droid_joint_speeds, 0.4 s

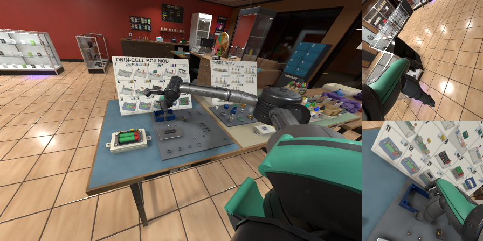R joints 99 69 -94 100 57 -65 60, 588 -364 34, 3 -1 -100, 94 -35 3, 43, tips 15 7 125, 15 87 126, 6 44 66, -10 40 58, -21 40 53. L joints 110 67 -60 106 69 -112 58, 477 359 297, 0 0 -100, -85 -53 0, 96, tips 15 12 123, 21 -106 124, 4 -106 125, -13 -107 122, -28 -104 102. Torso joints 229. Base. Head -40 30. Camera 132 -59 395, 58 -56 -59, -64 -76 9

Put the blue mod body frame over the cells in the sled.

[0.07, -0.07, 0.09, 0.20, 0.00, -0.27, 0.16, 0.71, 0.000, 0.000, 0.000, 0.000, 0.000, 0.000, 0.000, 0.003, -0.004, -0.002, 0.002, -0.001, 0.000, 0.000, 0.000, 0.00, 0.00, 0.00, 0.00, 0.00, 0.00, 0.00, 0.00, 0.000, 0.000, 0.000, 0.000, 0.000, 0.000, 0.000, 0.000, 0.000, 0.000, 0.000, 0.000, 0.000, 0.000, 0.000, 0.000, 0.000, 0.000, 0.000, 0.00, 0.00]
